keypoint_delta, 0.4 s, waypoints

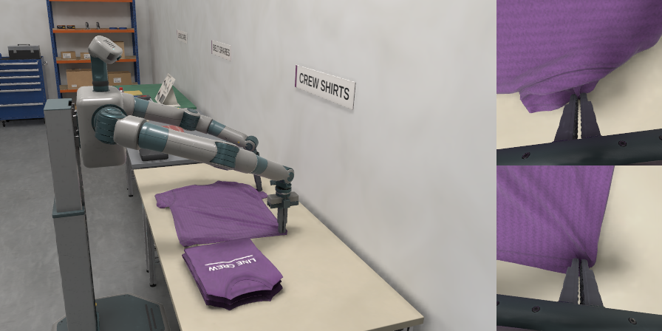R 161 934 1831, 0 100 0, 95 0 32, 4. L 73 932 2305, 20 98 6, -32 0 95, 6. Base. Camera 1750, 0 33 94, 100 -1 0

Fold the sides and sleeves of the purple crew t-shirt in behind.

R507502500495501499504501502 L500503501497501506500501497 B500500500
